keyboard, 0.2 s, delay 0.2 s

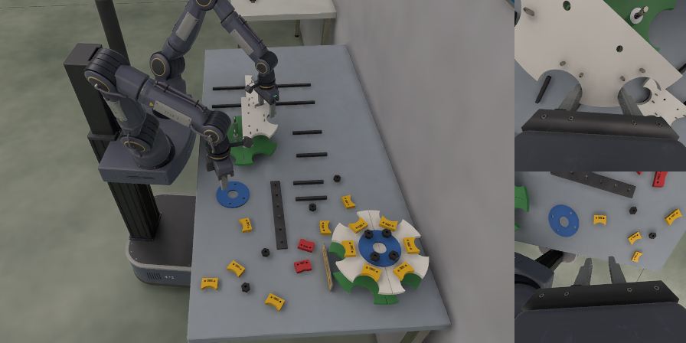R -119 944 818, 0 100 0, 37 0 -93, 30. L 25 1064 1312, 1 100 1, -55 0 84, 66. Base. Camera 2036, -1 74 67, 100 1 0

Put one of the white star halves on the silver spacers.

L> d1 f5 x12
